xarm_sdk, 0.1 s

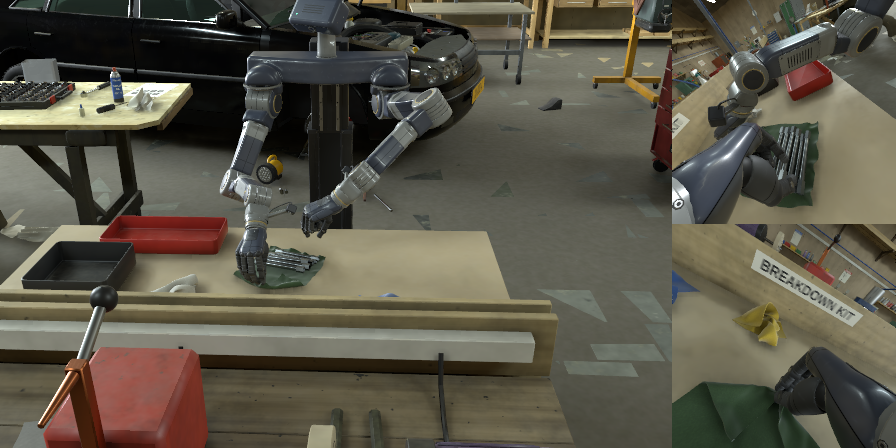R 693 -141 852, 24 14 -96, 96 -15 22, 0, tips 14 41 125, 19 53 126, 4 51 125, -13 47 122, -28 49 110. L 520 -14 906, -12 -16 -98, -19 97 -13, 9, tips 16 -29 123, 15 -63 124, 6 -43 74, -10 -40 65, -21 -39 59. Base. Camera 2231 146 1744, -90 -5 -43, -5 100 -1
right.set_servo_cartesian([692.7, -140.8, 852.4, 167.1, -9.9, 83.1])
right.set_gripper_position(0)
right.move_thumb(14.2, 40.6, 125.1)
right.move_index(18.9, 53.4, 126.4)
right.move_middle(3.8, 50.7, 125.3)
right.move_ring(-12.7, 47.4, 121.8)
right.move_little(-27.9, 48.8, 109.6)
left.set_servo_cartesian([520.2, -14.1, 905.8, -172.4, -8.6, -170.2])
left.set_gripper_position(78)
left.move_thumb(15.5, -29.3, 123.2)
left.move_index(15.5, -63.0, 124.4)
left.move_middle(6.4, -43.4, 73.6)
left.move_ring(-9.7, -39.9, 65.4)
left.move_little(-21.3, -39.2, 58.9)
base.move(0.0, 0.0, 0.0)

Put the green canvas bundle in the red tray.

right.set_servo_cartesian([693.9, -141.2, 853.1, 167.3, -11.0, 83.8])
right.move_thumb(17.3, 67.3, 113.5)
right.move_index(19.3, 35.8, 119.4)
right.move_middle(4.4, 44.6, 122.5)
right.move_ring(-12.7, 47.9, 121.8)
right.move_little(-27.8, 48.7, 109.6)
left.set_servo_cartesian([515.3, -23.4, 900.0, -173.6, -6.8, -176.3])
left.set_gripper_position(137)
left.move_thumb(14.7, -25.4, 123.9)
left.move_index(14.7, -68.3, 125.4)
left.move_middle(6.3, -43.4, 74.6)
left.move_ring(-9.7, -39.9, 65.8)
left.move_little(-20.9, -39.1, 58.7)
base.move(0.2, 0.0, 0.0)
